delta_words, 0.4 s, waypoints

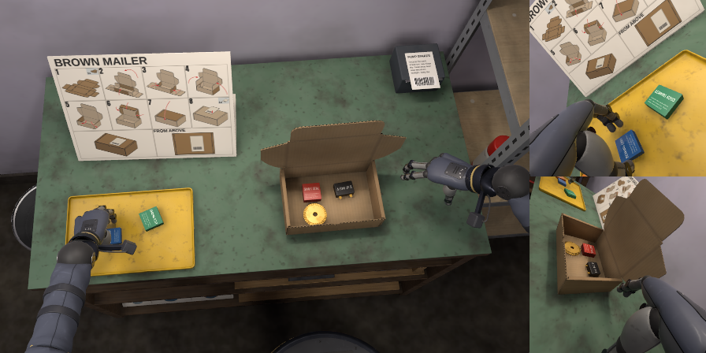R 389 1143 413, -7 100 5, -82 -9 56, 96, tips 15 -12 123, 24 105 124, 7 106 125, -10 40 66, -21 39 60. L -375 1225 322, 0 100 0, 12 0 -99, 51, tips 15 -14 124, 24 -80 126, 6 -80 126, -10 -40 66, -21 -39 59. Base. Camera 1266, 0 93 36, 100 0 0

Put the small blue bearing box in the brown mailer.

R right 0 close 1t500501500i500500500m500500500r500500500l500500500 L right 1 down 23 tipaway 0 close 1t500500500i500500500m500500500r500500500l500500499 B500500500
